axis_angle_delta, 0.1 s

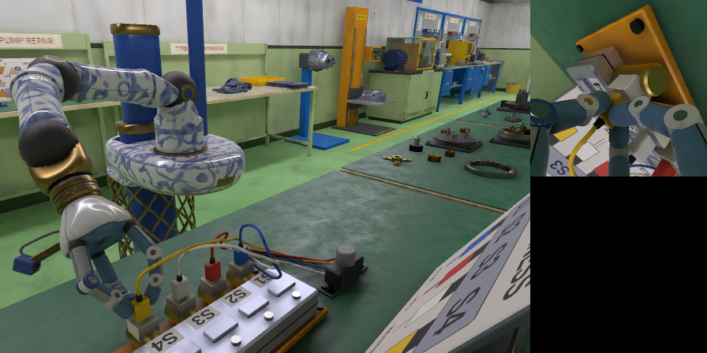R 619 -405 74, 75 7 -65, -38 85 -35, 7, tips 0 -16 145, 0 0 137, -15 9 146. Base. Camera 997 -547 376, -68 65 -34, 69 73 1

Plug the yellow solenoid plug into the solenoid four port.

position: 0.1 0.0 -0.1; rotation: 0.15 0.95 0.27 0.2; gripper: 0.0; thumb: 0.0 -0.1 0.0; index: 0.0 0.0 0.1; middle: 0.1 0.0 0.0
base: 0.0 0.0 0.0
